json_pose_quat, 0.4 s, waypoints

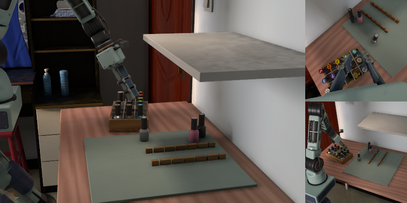R 500 59 145, 45 -23 -86, -46 -89 0, 35. Base. Camera 290 -1277 536, 20 93 -30, 98 -21 0
{"arm": {"position": [0.500, 0.059, 0.145], "rotation": [0.061, 0.938, -0.228, 0.253], "gripper": 0.035}, "base": [0.000, 0.000, 0.000]}

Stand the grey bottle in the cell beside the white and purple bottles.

{"arm": {"position": [0.513, -0.067, 0.130], "rotation": [0.042, 0.957, -0.235, 0.168]}}
